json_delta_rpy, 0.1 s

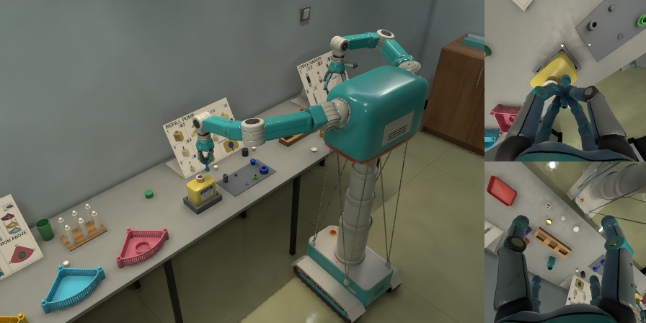R 360 -133 382, 0 1 -100, 0 100 1, 126, tips 0 -73 123, 72 0 123, 0 72 123, -72 0 123. L 404 645 227, 0 1 -100, 19 -98 -1, 7, tips 0 10 123, 10 0 123, 0 -11 123, -10 0 123. Base. Camera -982 1430 1396, 65 -47 -60, -60 -80 -3

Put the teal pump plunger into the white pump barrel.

{"left": {"position": {"x": -1.0, "y": 12.1, "z": 0.7}, "rotation": {"roll": 0.0, "pitch": -0.2, "yaw": 0.0}, "grip": 0.00}}
